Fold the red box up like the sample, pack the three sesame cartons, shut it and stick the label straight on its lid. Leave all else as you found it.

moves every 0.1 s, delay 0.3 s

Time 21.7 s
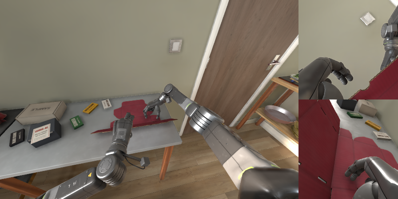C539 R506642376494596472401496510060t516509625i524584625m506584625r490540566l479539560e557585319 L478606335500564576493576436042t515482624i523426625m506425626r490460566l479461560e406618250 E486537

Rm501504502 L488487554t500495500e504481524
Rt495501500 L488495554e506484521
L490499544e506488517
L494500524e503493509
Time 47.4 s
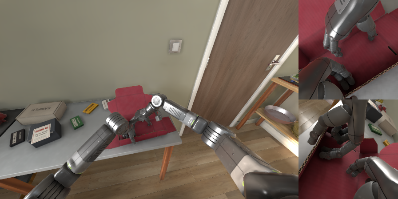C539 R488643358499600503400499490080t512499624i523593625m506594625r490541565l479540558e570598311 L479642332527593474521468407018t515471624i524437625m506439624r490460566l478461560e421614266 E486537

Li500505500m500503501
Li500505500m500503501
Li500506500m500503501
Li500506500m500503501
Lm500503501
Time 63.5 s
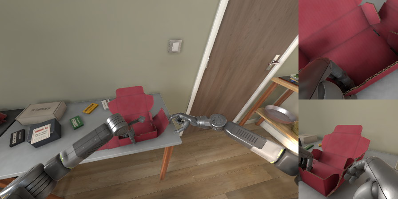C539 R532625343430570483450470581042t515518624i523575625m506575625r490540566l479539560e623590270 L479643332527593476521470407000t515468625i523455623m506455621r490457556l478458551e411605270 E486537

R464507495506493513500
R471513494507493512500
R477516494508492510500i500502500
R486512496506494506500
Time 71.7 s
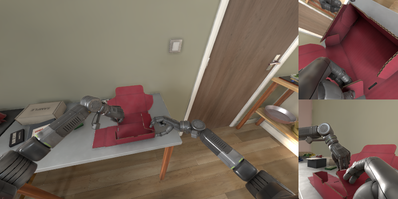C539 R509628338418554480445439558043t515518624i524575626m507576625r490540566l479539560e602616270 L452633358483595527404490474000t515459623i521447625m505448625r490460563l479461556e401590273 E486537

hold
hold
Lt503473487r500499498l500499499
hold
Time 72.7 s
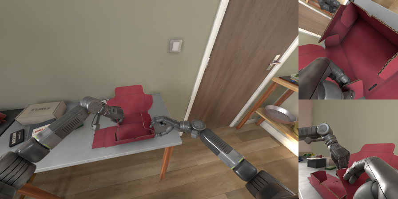C539 R509628338418554480445439558043t515518624i524575626m507575625r490540566l479539560e602616270 L452633356482594529404490474000t514459623i519447625m505449625r490459557l479459552e400591272 E486537

Rm500499499 L502513485512500503500
L502514486511500503500
Rm500499499 L502516488510500502500
L501518489509500502500t502473487i502518492m499513493
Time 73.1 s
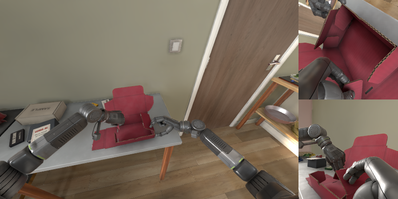C539 R509628338418554480445439558043t515518624i524575626m506575626r490540566l479539560e602616271 L454635352480590540404491473000t514460623i517447625m506450624r490457556l478458551e395594266 E486537

L501516491507500502500
L500513494
Lt505470485i499514493m500513493
hold
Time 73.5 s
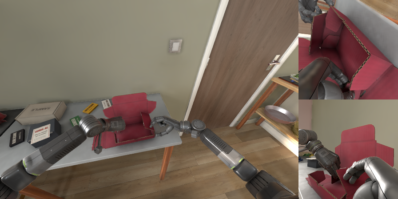C539 R509628339418554480445439558043t515518624i524575626m506575625r490540566l479539560e602616271 L455638348477581554405492471000t514460623i518447625m506450624r490457556l478458551e392599259 E486537

Rm500500501
Rm500501501
hold
R498501500498501499500
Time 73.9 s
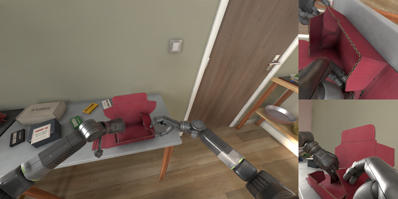C539 R509628339418554480445439558042t515518624i524575626m506575625r490540566l479539560e602616271 L455638348475578558405492470000t513461624i521448625m504451624r490457556l478458551e392600257 E486537

R498503496493504498500
R496505494489505497500
R490504497494501498500m500500501
R484503503502497498500
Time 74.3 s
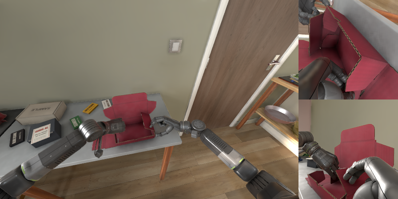C539 R509628338418554480446440559043t515518624i524575626m506575625r490540566l479539560e602615271 L455638348475578558405492470000t513461623i520447625m504451624r490457556l478458551e392600257 E486537

R483502509508495494500
R485502511509494490500t500501500
R488503508507496485500m499505503 L501512497497501499500
R490504503504499482500t499505500e511476523
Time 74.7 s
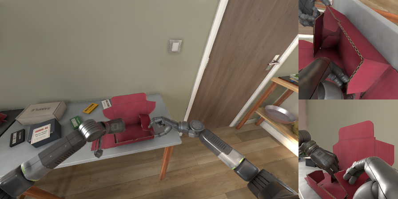C539 R506628339419556479445444562043t515516625i524575626m507573624r490540566l479539560e602615272 L454638348475578558405492470000t514461624i520447625m504452623r490457556l478458551e392600258 E486537

R493503500503501481500m499503502e514472522
R494505499503501481500t500505499e510474520
R494506500503501481500m499502501e505477520
R494506500504501481500
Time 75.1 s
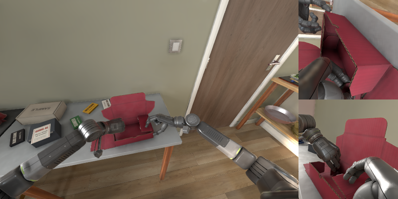C539 R504628341434573482432451554045t515516625i524575626m507576626r490540566l479539560e604609280 L454638348475578558405492470000t514461623i520446625m504452623r490457556l478458551e392600257 E486537

R494506500504501481500t499503500m499500500
R495505500504501481500
R495505500504501481500m499498500
R496505500504501482500
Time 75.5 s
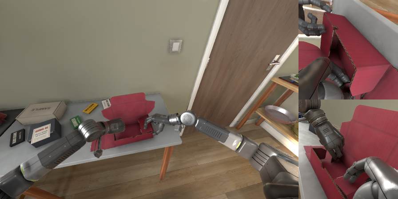C539 R503630340454588488422467553044t515518624i524575626m506579626r490540566l479539560e606599288 L454638348475578558405492470000t514461623i520446625m504452623r490457556l478458551e392600257 E486537

R497505501504500482500m500497499
R498505501504497484500t499501500
R501503500504490489500m500497499
R504503498503485493500m500497500
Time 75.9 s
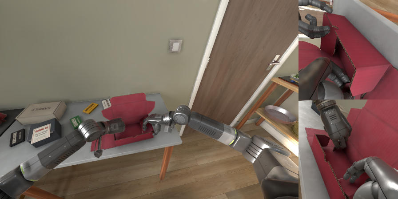C539 R502632340478597494416484552043t515519624i524575626m506578626r490540566l479539560e603596294 L454638348476578558405492471000t514461623i520446625m504452624r490457556l478458551e392600257 E486537

R506502497502482494500
R506502497502482495500m500496500
R504501499502482496500t500499500
R501501501501482497500
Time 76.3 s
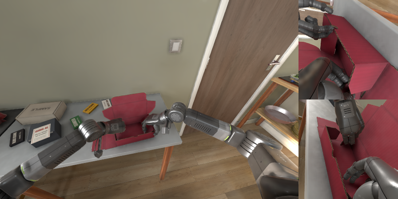C539 R503633339493600498408494538042t515519624i524575626m506578626r490540566l479539560e599595299 L455638348476578558405492471000t514461623i520446625m504451624r490457556l478458551e392600257 E486537

R498500506501482498500m500496499
R497500509500481499500m500496499
R496500511500481500500
R495500511500481501500m500499500
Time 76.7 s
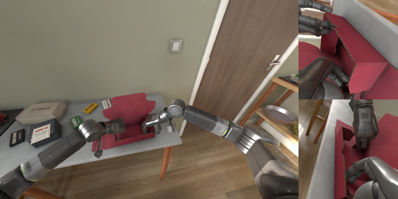C539 R504634339498600500401498513042t515519624i524575626m506576626r490540566l479539560e597593301 L455638348476578558405492471000t514461623i520446625m504451624r490457556l478458551e392600257 E486537

R495500512500482502500
R495500511500483502500m501501500
R496499507500490501500t499503500
R497499503500496500500m500502500
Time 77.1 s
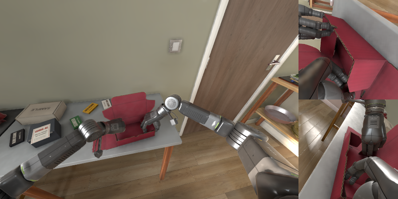C539 R503634343498600499401498486044t516516624i524575626m506573625r490540566l479539560e591592306 L455638348476578558405492471000t514461623i520446625m504451624r490457556l478458551e392600257 E486537

Rt498505500
R499500501t498506500
Rt498504500i500498500m500501501
R499502502504500499500t498502500i500493500
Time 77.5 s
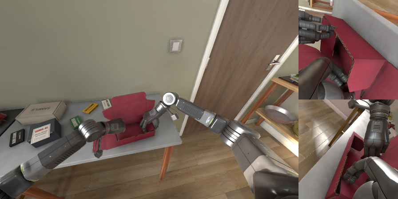C539 R502634345497600499404496474045t516515625i524575626m507575625r490540566l479539560e586592308 L455638348476578558405492471000t514461623i520446625m504451624r490457556l478458551e392600257 E486537

R498504504511500498500
R499507505515500498500i500498500m500499500
R500508506516499497500t500518497i499495498m500493498r500500498l500500499
R501510506516499497500t502530493i498490497m499488496r500500497l501500497
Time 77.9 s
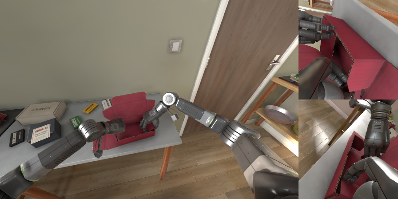C539 R502634346497600502404498473045t516515625i524572626m506576626r490540566l479539560e586592308 L455638348476578558405492471000t514461623i520446625m504451624r490457556l478458551e392600257 E486537

R501509506517499497500t502526494e509499496
R500510506517499498500t502525494i499488498m500492498r500500497
R497511506516499498500t501522494i499489497m500495499r500500497l500500497
R496510504512499499500t501521494i499489497m500495499 L501510498496500499500
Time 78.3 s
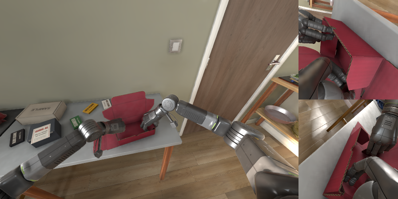C539 R503636349501597525404508473031t516522624i523568625m506567623r490540564l479539558e589592307 L454638348476578558405492471000t514461623i520446625m504452624r490457556l478458551e392600257 E486537

Rt501522493m500495499r500500497 L501508499494501498500
R497504501t502523493i499494499m500495499l500501498 L501505500493501498500
Rt502524493i499494499m500495500r499501498 L501503501493501498500
Rt503523492i499492498m500495499r499501498 L502501501493501498500
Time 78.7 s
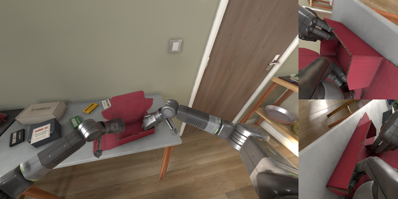C539 R504639352503590544405516474015t516530622i523558623m506560621r491540561l479539555e592592305 L454638348475578557405492470000t515461623i520446625m504452623r490457556l478458551e392600257 E486537

Rt503524491i499490497m500493498l500501498 L502498501493501497500
Rt503524491i499489497m500492497r500501498 L503498500
R497503498m499492497 L503499500497501498500
Rr500501499l500501499
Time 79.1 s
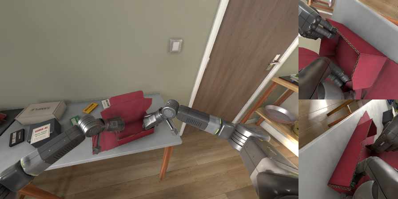C539 R504639352503590544405516474005t515536622i522555623m506557621r490541558l478540553e593592305 L454637348477583551405491471000t516461623i520445625m504453623r490457556l478458551e392598259 E486537

Rt504525490m499492496r500501499 L504500498
R498504499i498492496
Rr500501499
R499504499
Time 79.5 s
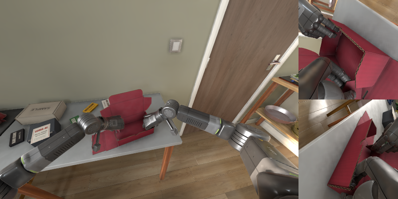C539 R504638352503590544405516474005t515535622i523554624m505555622r490542557l478541551e593592304 L454637348478585548405492471000t516461623i520445625m504453623r490457556l478458551e392597260 E486537

Lt501471486m500510494
hold
R500504499
Rt504524490m500491495
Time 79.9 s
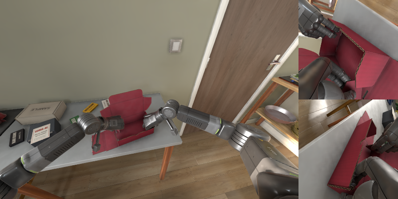C539 R504638352503590544405516474005t515535622i523554623m505555622r490542556l478542551e593592304 L454637348478585548405492471000t516461623i520445625m504453623r490457556l478458551e392597260 E486537

L504501499
hold
Rm499490494
hold
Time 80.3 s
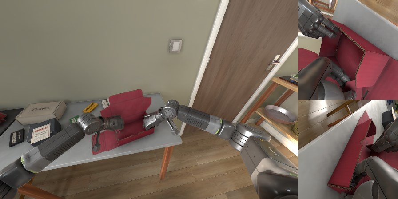C539 R504638352503590544405516474005t515535622i523554623m506556622r490543556l478542551e593592304 L454637348478585548405492471000t517461624i521445625m507452624r490457556l478458551e392597260 E486537

Rt503517494i499494498m499493496
R500506499499498501500t501505499i500498500m500498499
R501508500499496502500t500499500i500501500m501500500
R501510500498494504500t500499500i500502500m501502501
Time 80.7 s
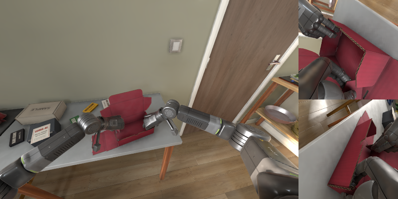C539 R504638352503590544405516474005t515535622i523554623m506556622r490543556l478542551e593592304 L454637348478585548405492471000t517461624i521445625m507452624r490457556l478458551e392597261 E486537

R501509500498494504500t501500499i500503500m501503501
R502505499498494504500t501500499i500503500m500504500
R502505499499496503500i500502500m500503500
R502506499499497502500i500502500m500501500 Lt500471486m497512493
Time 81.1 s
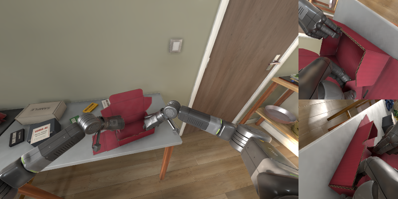C539 R504641352497591542406512467010t515531623i523556624m506556622r490543556l478542551e594593304 L454637348478585548404492472000t517461623i521445625m507452624r490457556l478458551e393597260 E486537

R501506499
R501507499
R501508499t500499501i501504501m500505503r500497511l501497509
R502509498t500503501i501502501m500503503r500497510l501498508
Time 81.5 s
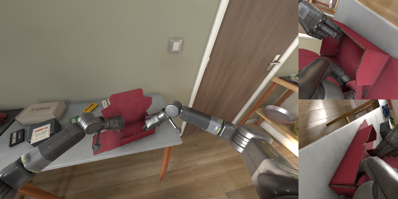C539 R504641352491591540408508462015t516529623i523559624m506559622r490543555l478542551e594593303 L455636348479585549404492472000t517460623i521445625m507451624r490457556l478458551e393597261 E486537

R502510498t500507499i500499500m500501501r500499507l501499504
Rt500509498m500498499r500501501l501501498
Rt500508498m500497499r500501499
Rt500505499i500499500m500499500l501501498
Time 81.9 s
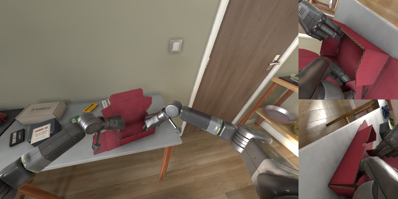C539 R504641352490591541408507462019t516528624i523562625m506562625r490541558l479539558e594593303 L454637348479585549404492472000t517460623i521445625m507451624r490457556l478458551e393597261 E486537

Rt500504500i500500501m500501501r500499501l500501498
Rt500502500i501501501m500502501r500498502l500500499
R503508499t501511498i500498500m500498500r500498503
R503505500t502523493i499493498m499492497 L501504499t499472486m498513492
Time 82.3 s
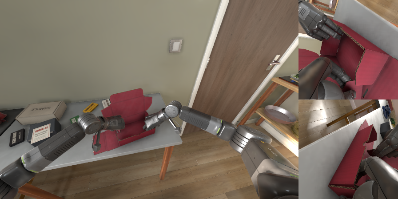C539 R504641352491591541408508462017t515528624i523560624m506560624r490543557l479541555e594593303 L455636348479585549404492472000t517460623i521445625m507451624r490457556l478458551e393597261 E486537

R504502500t503532487i498488495m499487494r500499501l500500499
R503499500m499490495r500500499l500501498 L501505499
R502497500t503533487i499489496m500492497
R501494501t503533486i499492497m500495498l501501498
R501493501r500499499
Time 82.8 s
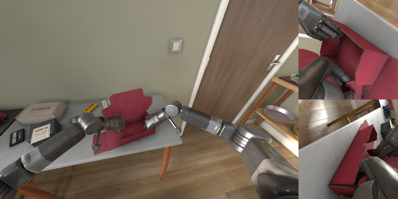C539 R504641352492591541408509462011t516530624i522556624m506555622r490543558l478540554e594593303 L455637348479585549404492472000t516460623i521445625m506451624r490457556l478458551e393597261 E486537

R500494500t502529487m499494497l500501499
hold
hold
R499498499t501529487
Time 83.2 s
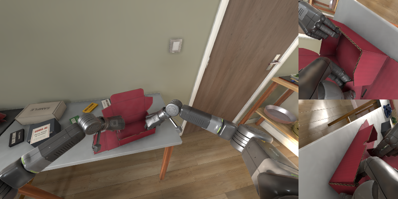C539 R505640352492591540408509462005t517533624i522554623m506554622r489544556l478541552e594592303 L455637348479585549404492472000t515460623i521445625m505451624r490457556l478458551e392597260 E486537

hold
hold
hold
Rt500529487
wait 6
R499501499t499529487
R499505499500501502500
R500506499500500503500
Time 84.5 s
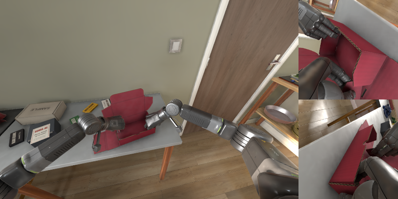C539 R505640353492591540408509462005t517533624i522554623m506553622r489544556l478542551e594592303 L455637348479585549404492472000t515460623i521445625m505451624r490457556l478458551e392597260 E486537

R500505499499499504500m500495497
R501506499497498506500i500493497
R502507499496497507500i500494498
R502509499496497507500m500496498
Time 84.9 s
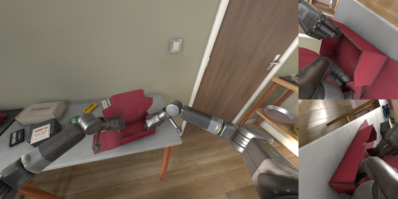C539 R505641353491591541408508462005t516533624i522553623m505553622r489544556l478542551e594593303 L455637348479585549404492472000t515460623i521445625m505451624r490457556l478458551e392597260 E486537

R502511500497498506500i499496498m500497499
R502512500497499505500m500498499
R503513500496499504500t503531487i498494497m500495497
hold
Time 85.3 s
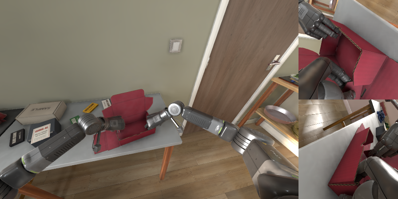C539 R505641353483591538409501459006t516531624i523552623m506552621r489544556l478542551e595594302 L455637348479585549404492472000t515460623i521445625m505451624r490457556l478458551e393597261 E486537

R502514500
R502514499
hold
hold
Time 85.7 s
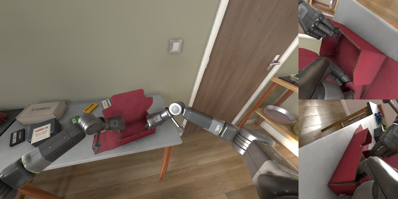C539 R505641354481591538409498458005t517530624i521551622m506551621r489544556l478542551e595594302 L455637348479585549404492472000t515460623i521445625m505451624r490457556l478458551e393597261 E486537

Rt501517495i500497499m499498499
Rt500501500i501500500m500499500r500500501
Rt500499500i500501500m500501500 Lt500473487m499514491
Rt500499500i500502500m501502500
Rr500500501
hold
Rt500502499
R505514500t500503499
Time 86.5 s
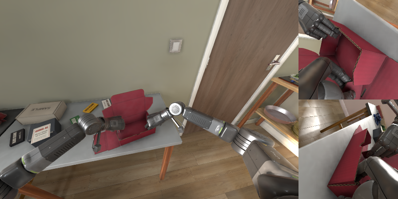C539 R504641353479591537409497458010t517527625i522552622m506552621r489544556l478542551e595595302 L455637348479585549404492472000t515460623i521445625m506451624r490457556l478458551e393597261 E486537

R506514500498500500500i499501500
Rt498506499i502508503m499505503r501496511l501497509
R506514500t499510498i502506502m499503502r501496509l501497507
R506514501t499515497i501502501m499500501r501498506l501499504
R506515501t500515496i500497499r500500503l501501498
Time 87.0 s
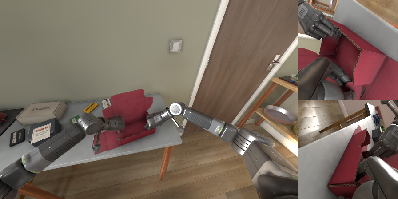C539 R504641353479590537409496458012t517526624i522553622m507553621r489544555l477542551e596595302 L455637348479585549404492472000t515460623i521446625m506451624r490457556l478458551e393597261 E486537

Rr500500501
Rt500511497i500499500r500499500l501501498
Rt499509498i500501501m500501501r500499500l501501498
Rt499508498i500502501m500502501l500501498
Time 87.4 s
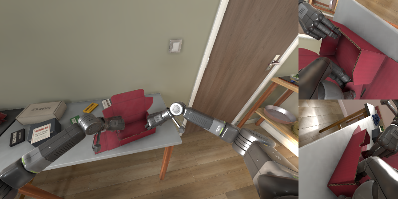C539 R505641354478590538409496458012t516529624i523557624m506555623r489543557l478540556e596595301 L455637348479585549404492472000t515460623i521446625m506451624r490457556l478458551e393597261 E486537

Rt499507499r501499501l500500498
Rt499506499i501502500m500502501r501498502 Lt501473487m498515490
Rt499505499r500500502l501499500
R504514499497499501500t499503499i501504501m500505501r500500503l501500501
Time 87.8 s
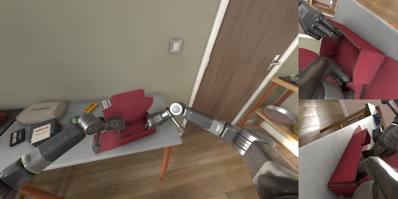C539 R505641354479590537409496458013t516528624i523558625m506556624r489544556l478541553e596595302 L455637348479585549404492472000t515460623i521446625m506451624r490457556l478458551e393597261 E486537

R503515499t499499500i500508501m500510501r500498504l500500503
R502515499497499502500t499496500i500511501m500513501r501498506l500499503
R501515498497499502500t499496500i500509500r501497510 L500504501
R500515498497498501500t499497500i500507500m500505500r501497511l501500503
R500515497497498500500i500505500r500498513l501500502
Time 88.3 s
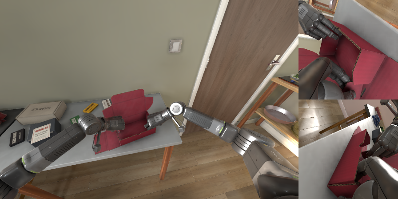C539 R505641354478590536410495457022t516526625i524563625m506563625r489543556l478541555e596595302 L455637348479585549404492472000t515460623i521446625m506451624r490457556l478458551e393597261 E486537

R499516497497498500500r500499513
R498517497496498500500r500500514l500500501
Ri501500500r500501514l501500501
Rr500501515
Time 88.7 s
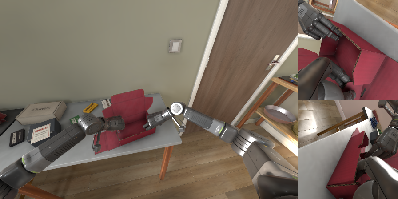C539 R504640353474590536411492456033t515523625i523572625m506570625r490540558l478540558e595596301 L455637348479585549404492472000t516460623i521446625m506451624r490457556l478458551e392597261 E486537

Rt500502500i500499500r500502516
Rt500502499i500498500r500502516l500499501
Rr500503516
Rt500502499r500503516
Ri500499500r500504517l501500500
R499518498r500504517
